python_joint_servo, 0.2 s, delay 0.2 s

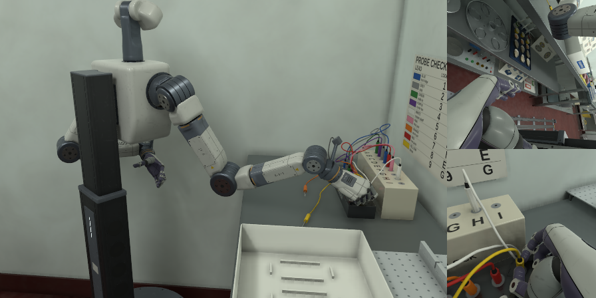R joints 21 16 62 92 4 -64 33, 447 -714 55, 63 -1 -77, 3 -100 4, 2, tips 19 34 106, 18 57 108, 6 45 63, -10 43 55, -22 42 50. L joints -35 16 -11 125 79 -93 18, 97 28 15, -83 -56 -4, -51 73 45, 96, tips 15 12 123, 21 -106 124, 4 -106 125, -13 -107 122, -28 -104 102. Torso joints 770. Base. Camera -656 -1246 591, 64 70 -31, 74 -67 1
right.servo_j([0.368, 0.278, 1.083, 1.600, 0.073, -1.115, 0.573])
right.gripper.move(0.002)
right.move_thumb(0.019, 0.034, 0.106)
right.move_index(0.018, 0.057, 0.108)
right.move_middle(0.006, 0.045, 0.063)
right.move_ring(-0.010, 0.043, 0.055)
right.move_little(-0.022, 0.042, 0.050)
left.servo_j([-0.603, 0.282, -0.200, 2.177, 1.373, -1.618, 0.308])
left.gripper.move(0.096)
left.move_thumb(0.015, 0.012, 0.123)
left.move_index(0.021, -0.106, 0.124)
left.move_middle(0.004, -0.106, 0.125)
left.move_ring(-0.013, -0.107, 0.122)
left.move_little(-0.028, -0.104, 0.102)
torso.move(0.770)
base.move(0.000, 0.000, 0.000)

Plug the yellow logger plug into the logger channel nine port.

right.servo_j([0.364, 0.271, 1.087, 1.572, 0.072, -1.096, 0.572])
right.gripper.move(0.001)
right.move_thumb(0.020, 0.055, 0.094)
right.move_index(0.023, 0.037, 0.095)
right.move_little(-0.021, 0.041, 0.051)
left.servo_j([-0.599, 0.280, -0.203, 2.178, 1.370, -1.619, 0.314])
